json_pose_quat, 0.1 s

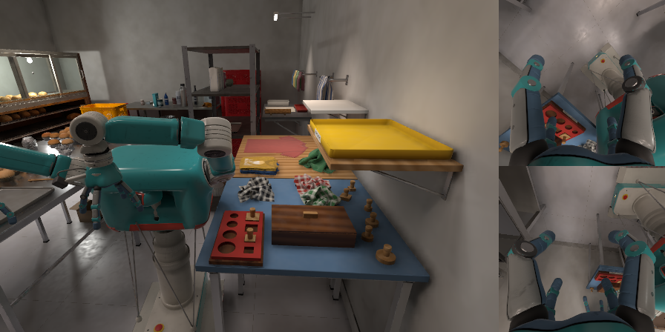R 495 -240 212, 7 42 -91, -72 65 24, 100, tips 0 -57 123, 56 0 123, 0 56 123, -56 0 123. L 411 16 223, 1 0 -100, 0 -100 0, 126, tips 0 73 123, 73 0 123, 0 -73 123, -73 0 123. Base. Camera 991 362 567, -93 2 -38, 3 100 -2
{"right": {"position": [0.495, -0.240, 0.212], "rotation": [0.114, -0.379, 0.900, 0.183], "gripper": 0.100, "thumb": [0.000, -0.057, 0.123], "index": [0.056, 0.000, 0.123], "middle": [0.000, 0.056, 0.123], "ring": [-0.056, 0.000, 0.123]}, "left": {"position": [0.411, 0.016, 0.223], "rotation": [0.001, -1.000, -0.002, -0.004], "gripper": 0.126, "thumb": [0.000, 0.073, 0.123], "index": [0.073, 0.000, 0.123], "middle": [0.000, -0.073, 0.123], "ring": [-0.073, 0.000, 0.123]}, "base": [0.000, 0.000, 0.000]}

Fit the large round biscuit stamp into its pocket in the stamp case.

{"right": {"position": [0.497, -0.239, 0.211], "index": [0.057, 0.000, 0.123], "middle": [0.000, 0.057, 0.123], "ring": [-0.057, 0.000, 0.123]}, "left": {"position": [0.412, 0.017, 0.223]}, "base": [0.001, -0.005, 0.098]}
